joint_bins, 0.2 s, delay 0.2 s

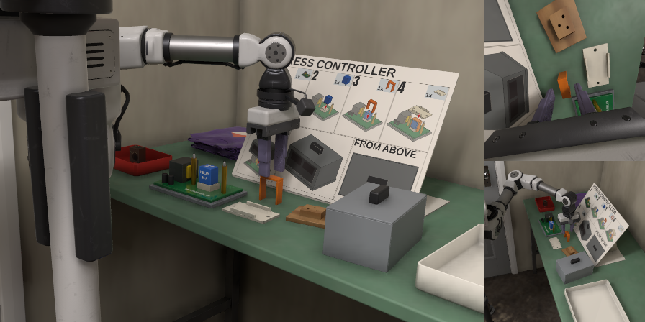R joints -53 104 83 114 74 90 31, 678 -48 70, 1 -1 -100, -100 6 -1, 39. Torso joints 504. Base. Camera -272 -638 394, 79 55 -27, 58 -81 4

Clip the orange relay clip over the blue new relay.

128 128 128 128 128 128 128 0 128 128 128 128
